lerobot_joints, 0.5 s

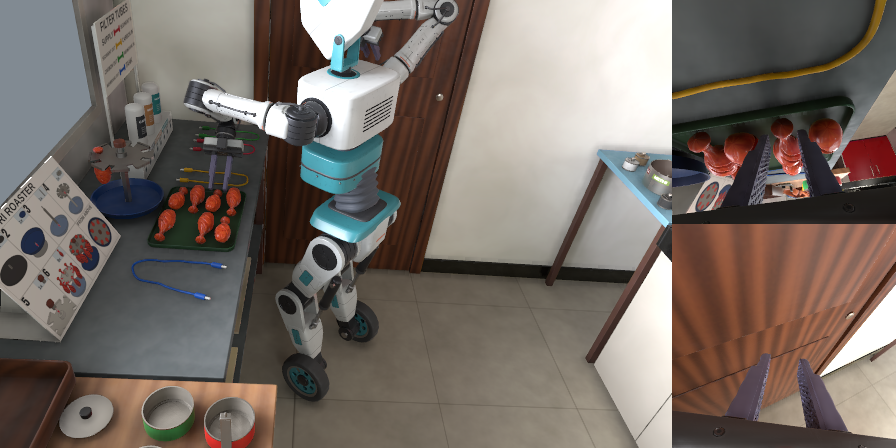R joints 25 138 14 139 -66 108 -58, 219 -446 1199, 5 -70 -71, -100 -6 -1, 36. L joints 94 16 -126 88 -75 104 9, 360 253 862, -40 64 -66, -85 -53 0, 35. Torso joints 361. Base. Camera -715 1309 1793, 41 -71 -58, -83 -55 10
{"right_j1.pos": 25.3, "right_j2.pos": 137.9, "right_j3.pos": 14.2, "right_j4.pos": 138.8, "right_j5.pos": -66.5, "right_j6.pos": 108.0, "right_j7.pos": -57.9, "right_grip.pos": 28, "left_j1.pos": 94.4, "left_j2.pos": 16.2, "left_j3.pos": -125.6, "left_j4.pos": 87.6, "left_j5.pos": -75.2, "left_j6.pos": 104.5, "left_j7.pos": 8.5, "left_grip.pos": 28, "t1.pos": 361.3, "forward.pos": 0.0, "left.pos": 0.0, "turn_left.pos": 0.0}

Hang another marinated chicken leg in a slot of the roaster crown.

{"right_j1.pos": 25.3, "right_j2.pos": 137.9, "right_j3.pos": 14.2, "right_j4.pos": 138.8, "right_j5.pos": -66.4, "right_j6.pos": 108.0, "right_j7.pos": -57.9, "right_grip.pos": 28, "left_j1.pos": 92.1, "left_j2.pos": 15.5, "left_j3.pos": -126.3, "left_j4.pos": 85.9, "left_j5.pos": -76.7, "left_j6.pos": 102.9, "left_j7.pos": 8.4, "left_grip.pos": 28, "t1.pos": 361.3, "forward.pos": 0.0, "left.pos": 0.0, "turn_left.pos": 0.0}
